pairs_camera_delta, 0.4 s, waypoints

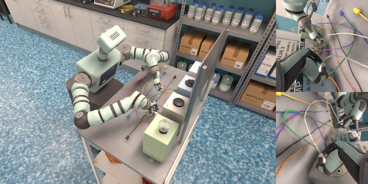R 103 130 1047, 37 82 44, 54 -57 62, 2, tips 15 31 89, 15 51 91, 5 38 53. L 141 -21 1131, 45 65 61, 2 -69 72, 2, tips 14 -28 90, 15 -48 91, 5 -38 53. Base. Camera 864, 1 -73 -68

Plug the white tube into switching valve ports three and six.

R: position x=+12 y=+9 z=-3 rotation rx=-0.1 ry=-0.1 rz=-0.3 grip=-2 thumb thumb_x=+1 thumb_y=+10 thumb_z=-5 index index_x=+2 index_y=-10 index_z=-5 middle middle_x=+0 middle_y=-1 middle_z=+1 | L: position x=+0 y=+33 z=-3 rotation rx=-0.8 ry=+1.8 rz=+1.7 grip=-2 thumb thumb_x=+2 thumb_y=-10 thumb_z=-4 index index_x=+2 index_y=+10 index_z=-6 middle middle_x=+0 middle_y=+0 middle_z=+0 | base forward=+0 left=+0 turn_left=+0.0
